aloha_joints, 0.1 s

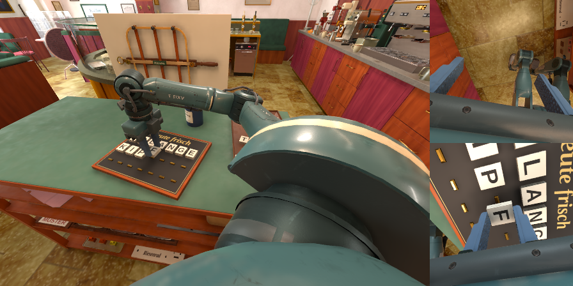R joints 71 52 -62 99 -99 105 30, 471 -276 58, -1 0 -100, 24 -97 0, 36. L joints 4 111 16 124 119 -94 37, 310 350 190, 0 0 -100, 0 -100 0, 110. Torso joints 265. Base. Head -55 40. Camera 78 -69 412, 44 -63 -64, -82 -57 0
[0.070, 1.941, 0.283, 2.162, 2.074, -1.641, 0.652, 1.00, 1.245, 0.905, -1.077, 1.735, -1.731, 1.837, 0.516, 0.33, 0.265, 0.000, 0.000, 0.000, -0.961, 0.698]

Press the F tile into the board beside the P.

[0.071, 1.940, 0.283, 2.163, 2.074, -1.641, 0.652, 1.00, 1.250, 0.873, -1.085, 1.697, -1.748, 1.825, 0.508, 0.25, 0.265, 0.000, 0.000, 0.000, -0.961, 0.698]
